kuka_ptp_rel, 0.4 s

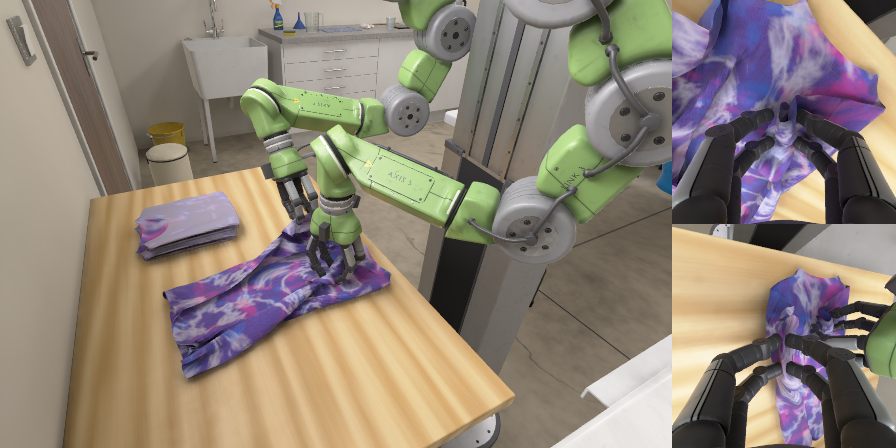R joints 7 -49 61 90 141 156 17, 279 -115 76, -20 45 -87, -10 87 48, 0, tips 19 -8 144, 18 8 144, -18 8 144, -18 -8 143. L joints -47 -42 49 94 45 -127 44, 253 11 20, 1 0 -100, -66 75 -1, 22, tips 18 19 147, 18 -19 147, -18 -19 147, -18 19 147. Torso joints 746. Base. Camera 437 542 518, -27 -78 -57, -95 32 1

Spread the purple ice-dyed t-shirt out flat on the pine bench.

R: GRIP(0.0)
L: PTP_REL {A1 -0.39, A2 1.21, A3 -0.03, A4 -0.94, A5 0.33, A6 -0.53, A7 -2.17}
L: GRIP(30.1)
L: SET_thumb({thumb_x 0.0, thumb_y 4.9, thumb_z -0.3})
L: SET_index({index_x 0.0, index_y -4.9, index_z -0.5})
L: SET_middle({middle_x 0.0, middle_y -3.7, middle_z -0.6})
L: SET_ring({ring_x 0.0, ring_y 2.7, ring_z -0.2})
